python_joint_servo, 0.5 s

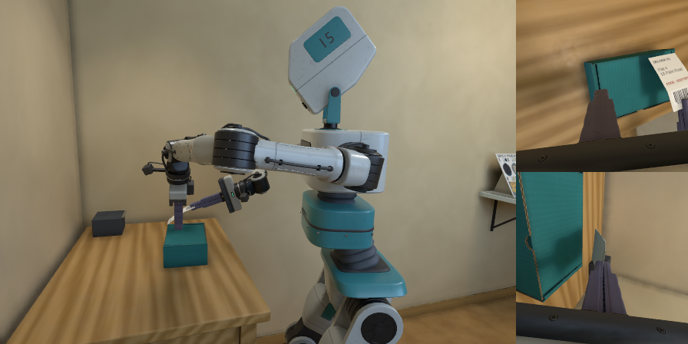R joints 76 44 -103 134 -4 -88 9, 524 -137 164, 94 4 -34, 34 1 94, 0. L joints 100 25 -101 84 106 -66 69, 537 29 147, 9 -33 -94, 22 -91 34, 0. Torso joints 347. Base. Camera 289 947 468, 0 -99 -16, -100 -1 2
right.servo_j([1.324, 0.765, -1.803, 2.334, -0.063, -1.530, 0.154])
right.gripper.move(0.000)
left.servo_j([1.738, 0.438, -1.755, 1.463, 1.842, -1.145, 1.210])
left.gripper.move(0.000)
torso.move(0.347)
base.move(0.000, 0.000, 0.000)

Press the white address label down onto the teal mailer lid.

right.servo_j([1.269, 0.598, -1.808, 2.322, -0.090, -1.704, 0.174])
left.servo_j([1.714, 0.374, -1.739, 1.339, 1.872, -1.165, 1.150])
